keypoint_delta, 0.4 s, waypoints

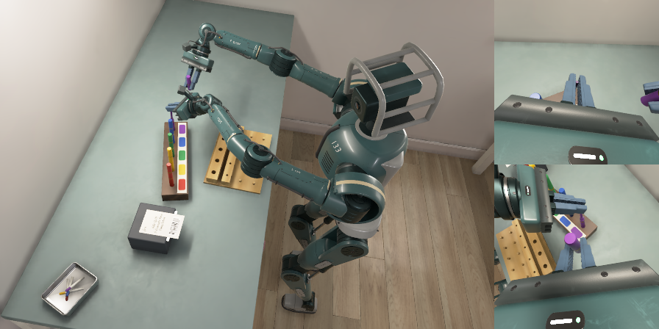R -149 1011 1136, -31 77 -57, -88 0 47, 15. L -216 1054 1056, -76 51 40, 47 0 88, 6. Base. Camera 1219, 6 80 60, 100 -7 0

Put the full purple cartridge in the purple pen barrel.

R500500500487500507513500493 L500526501 B500500500
